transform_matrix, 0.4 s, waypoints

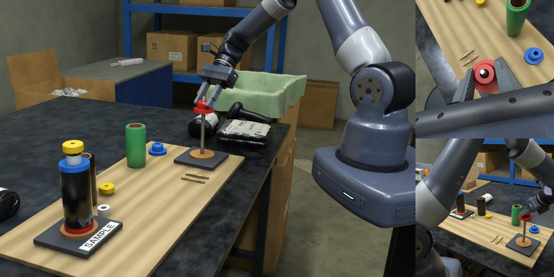R 361 -386 198, 56 35 -75, 53 -85 -1, 34. Base. Camera 715 761 509, -29 -90 -33, -95 30 3
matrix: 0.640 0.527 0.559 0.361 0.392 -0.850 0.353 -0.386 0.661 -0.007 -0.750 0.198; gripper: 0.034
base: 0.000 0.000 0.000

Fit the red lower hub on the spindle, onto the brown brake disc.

matrix: 0.641 0.528 0.556 0.360 0.395 -0.849 0.351 -0.386 0.658 -0.005 -0.753 0.123; gripper: 0.000
